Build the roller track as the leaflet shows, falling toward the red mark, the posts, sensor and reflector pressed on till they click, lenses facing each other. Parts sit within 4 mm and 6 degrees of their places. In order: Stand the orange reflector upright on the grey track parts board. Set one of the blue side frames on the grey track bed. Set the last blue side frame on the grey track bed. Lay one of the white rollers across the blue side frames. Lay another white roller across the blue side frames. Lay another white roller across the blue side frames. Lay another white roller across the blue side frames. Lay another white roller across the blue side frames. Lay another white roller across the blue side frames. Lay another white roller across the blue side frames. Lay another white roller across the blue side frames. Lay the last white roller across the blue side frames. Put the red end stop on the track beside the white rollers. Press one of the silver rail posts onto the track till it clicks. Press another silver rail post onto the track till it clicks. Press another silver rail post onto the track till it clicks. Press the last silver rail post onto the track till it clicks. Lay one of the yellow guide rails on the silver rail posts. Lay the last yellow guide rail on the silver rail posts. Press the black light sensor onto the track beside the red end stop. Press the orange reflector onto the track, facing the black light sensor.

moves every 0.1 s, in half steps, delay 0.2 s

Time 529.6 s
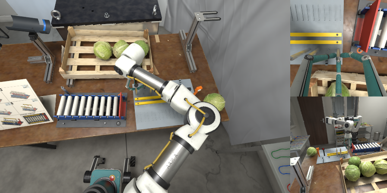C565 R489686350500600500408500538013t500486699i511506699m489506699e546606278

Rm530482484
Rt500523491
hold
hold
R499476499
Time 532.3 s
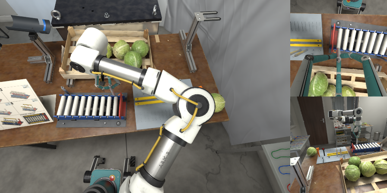C565 R455656334499600500407499537009t500488697i510506698m491506698e534589283

R376498439500498503500
R378498438
R378498441500498503500
R378498441e412484524
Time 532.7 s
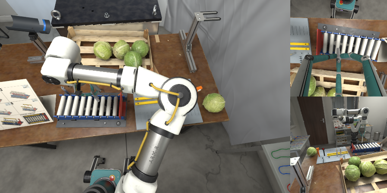C565 R432656323499600501407499536009t500488697i509506698m491505698e518584290

R376498439e406484522
R378502438500498500500e401486519
R379508439e404492516
R380520441500498503500e402500514
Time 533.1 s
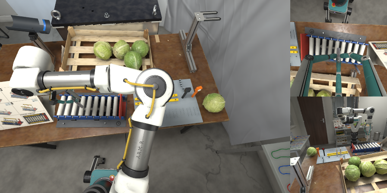C565 R411656313498600501406498535009t500488697i509506698m491505698e502581294

R383530443500498503500e402506512
R397546449500498503500
R414554458
R438556468
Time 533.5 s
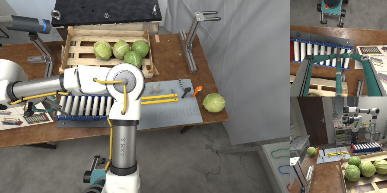C565 R391661303498600501406498534009t500488697i509506698m491505698e484581296

R458554477501498501500
R473556484
R480556488
R486556491
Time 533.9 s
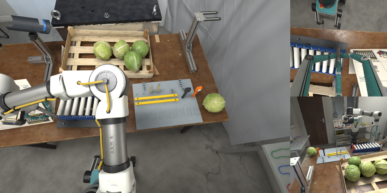C565 R383670299498600501406498533009t500488697i509506698m491505698e476584297

R492550494
R496534496e496514504
hold
R497502497501500501500
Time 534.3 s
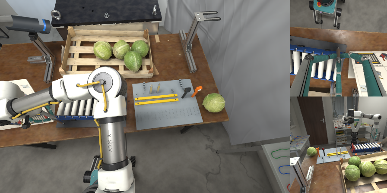C565 R381680298497600501406497533009t500488697i509506698m491505698e473590299

hold
R499498499
hold
R499500499
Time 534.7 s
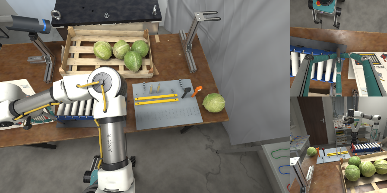C565 R381680298497600501406496533009t500488697i509506698m491505698e473590299

R497504500500498497500
R496508499
R496512499t500522491i471481484m530481483
R497510497
R499508499
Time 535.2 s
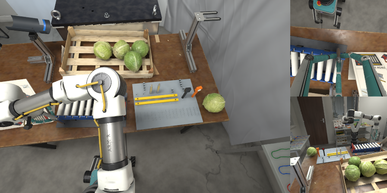C565 R381682298498600501405497532009t500488697i509506698m491505698e473590299

R499506499
R499506499
R499508499
R499512499
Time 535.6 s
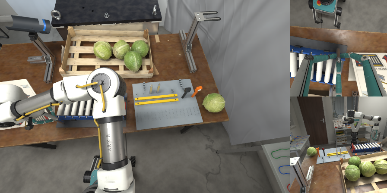C565 R381684298498600501405498532009t500488697i510505698m491505698e472591299

R499514499
R499516499
R499516499
R500516497
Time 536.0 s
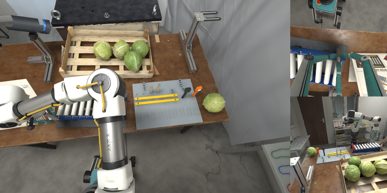C565 R381686298498600501405498532009t500488697i510505698m491505698e472592299

R499514496
hold
R499512499
hold
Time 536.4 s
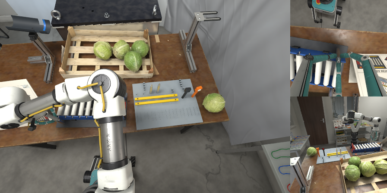C565 R381687298498600502405497532009t500488697i510505697m491505697e472594300

hold
R499502499
R499494499
R499494499
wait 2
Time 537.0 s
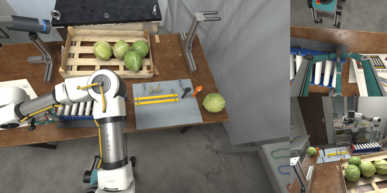C565 R381687298498600501405497532009t500488697i510505697m491505698e472594300

Rt500517494i478486489m522486489
Rt500506498i492495497m508495497
Rt500499500i501500500m499500500
Rt500499500i501501500m499501500
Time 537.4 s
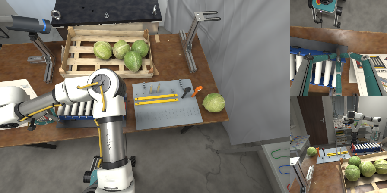C565 R381687298498600501405498532010t500487698i510505698m491505698e472594300

Rt500499500i501501500m499501500
hold
R499494499
R499478499
R501458499t500498500i501500500m499500500
R511434503e520466492
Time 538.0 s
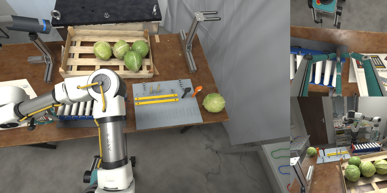C565 R381685298498600501405498532015t500485698i512507698m489506698e472593299

R528420509t500499500e535458491
R559430523t500499500i503502500m496502500e564462491
R590450535499502499500t500498501i504503501m495503501
R613470544t500497501m496503501
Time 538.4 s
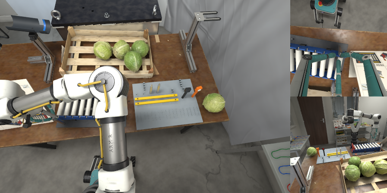C565 R384675300498600501405497532017t500483698i513507698m488507698e475588298

R622482548t500498501m498502501
R622490548500502497500i501501500
R622494548e609508483
R622496548500502497500t500499500m499500500e606508477
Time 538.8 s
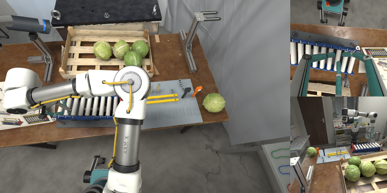C565 R403670307498600501406497533026t500480699i517509699m483510699e492586297

R622498548e606510472
R622498548499502499500e601512469
R621498550499504499500
R622498548
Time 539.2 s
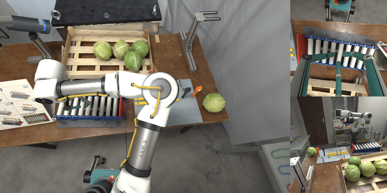C565 R424670316498600501406498534028t500479699i517510699m482510699e512587293

R622498548
R622498548e582518461
R621498547500502497500e575518460
R622498548e568516458
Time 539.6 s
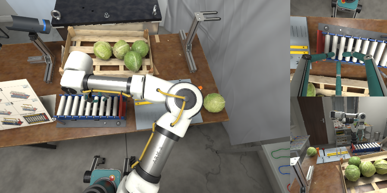C565 R445670325498600500406498535028t500479699i517510699m482510699e528590287

R622498548e564516460
R621496550501502499500
R621496550
R622498548500504497500
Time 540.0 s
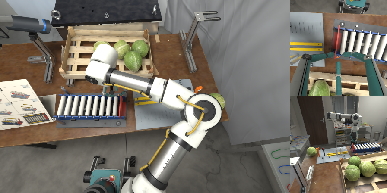C565 R467670333499600500407499536028t500479699i517510699m482510699e540593280

R622500548
R622502548e534518472
R621502550e527514476
R617506548500502497500e521516482
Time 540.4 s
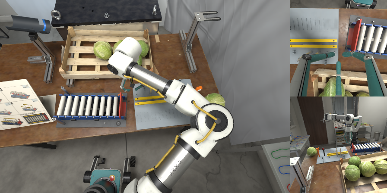C565 R488670342499600500407499538028t500479699i517510699m482510699e549596274

R608512542e514514489
R586520531e513516490
R558522522
R530516510
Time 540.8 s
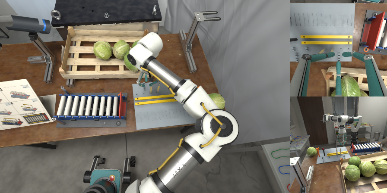C565 R510672351499600499408500539028t500479699i517510699m482510699e553599270

hold
hold
R499498499
hold
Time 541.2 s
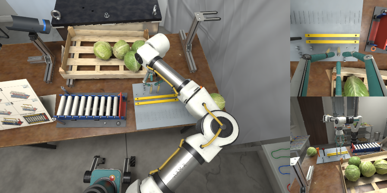C565 R514675353500600500408500538028t500479699i517510699m482510699e554600270

hold
R494502500
R493510501503500500500
R493530501
R496546501
R499552499
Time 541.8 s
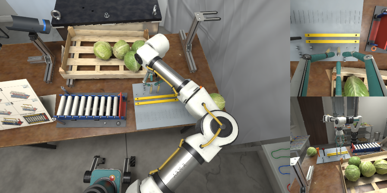C565 R514676353500600500408500539028t500479699i517510699m482510699e554601270

R499546499
R497530497
hold
hold
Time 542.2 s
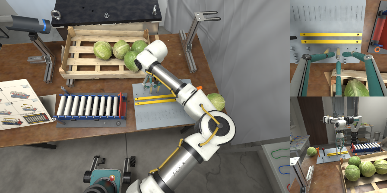C565 R513684353500600500408500539028t500479699i517510699m482510699e554604270

Rt500502500i498499500m503499500
Rt500504500i496498500m504498500
Rm504498500
Rt500504500i497498500m503498500
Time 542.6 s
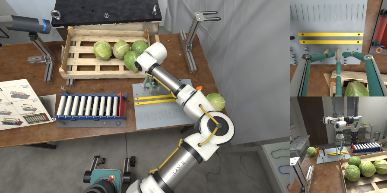C565 R513686353500600501408500539027t500480699i517510699m483510699e554605270

Rt500503499i496497499m505497498
Rt500512496i485491494m515491494
Rt500502501i498499501m501499501
Rt500507498i490495497m510495497
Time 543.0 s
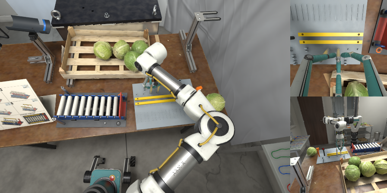C565 R513686353500600501408500539014t500486698i512506699m489506698e554605270

Rt500517493i478487490m522487489
R499498499t500522490i473484485m528484485
Ri473483485m528484485
Rt500522491i471482484m529482484
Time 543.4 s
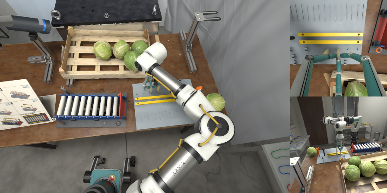C565 R513686353500600501408500539010t500488698i510506699m491506698e554605270

Rm530482484
Rt500523491i470482484
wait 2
R497476497
R497456497
R499442499
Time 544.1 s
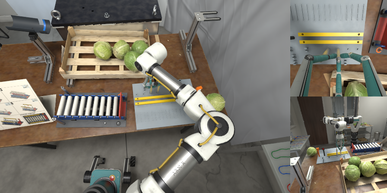C565 R513686353500600501408500539009t500488698i509506698m491506698e554605270

R500444497e496476499
R499460499
R497476497
hold
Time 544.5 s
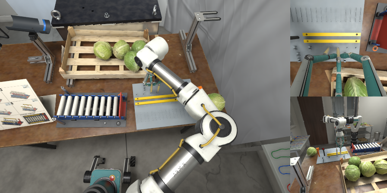C565 R513677354500600501408500539009t500488698i509506698m491506698e554601270

hold
R499496499
hold
R496484499t500522491i471481484
R493466499
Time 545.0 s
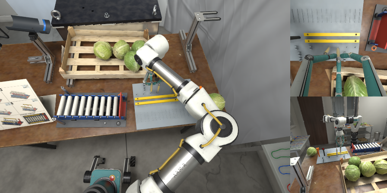C565 R513676353500600501408500539009t500488698i509506698m491506698e554601270

R479440496
R458418494
R429414491500498500500
R403424489e460462528
